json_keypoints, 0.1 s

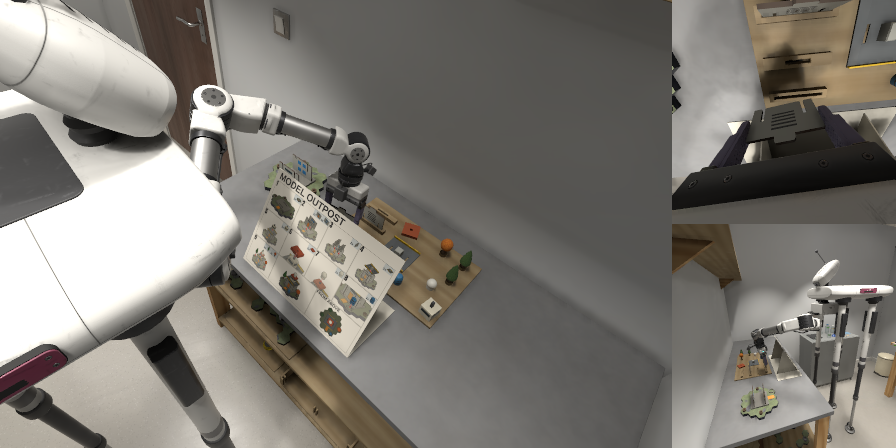R 689 67 111, -17 -5 -98, 21 -98 1, 91. Base. Camera 105 -461 931, 49 46 -74, 74 -67 7
{"arm": {"points": [709.3, 73.1, 229.2, 677.6, 121.5, 110.2, 701.1, 12.6, 111.8]}, "base": [0.0, 0.0, 0.000]}

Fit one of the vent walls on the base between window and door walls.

{"arm": {"points": [715.7, 112.0, 241.0, 676.4, 152.3, 122.3, 715.8, 53.0, 123.6]}, "base": [0.1, 0.0, 0.000]}
